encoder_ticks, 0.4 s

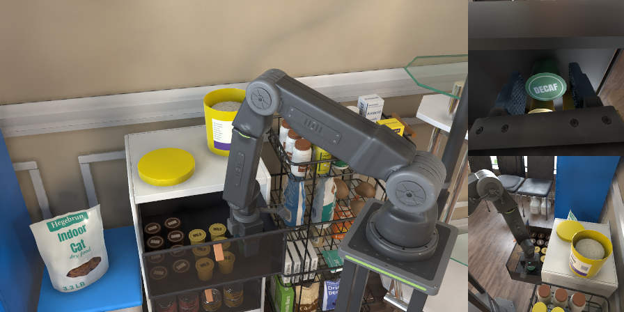R joints -1 67 104 -1 9 125, 383 -43 655, 0 0 -100, -83 55 0, 59. Camera -82 735 1553, 45 -70 -56, -84 -54 0
2039,2809,3237,2040,2146,3473,59

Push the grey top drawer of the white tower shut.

2038,2612,3338,2044,2241,3470,59
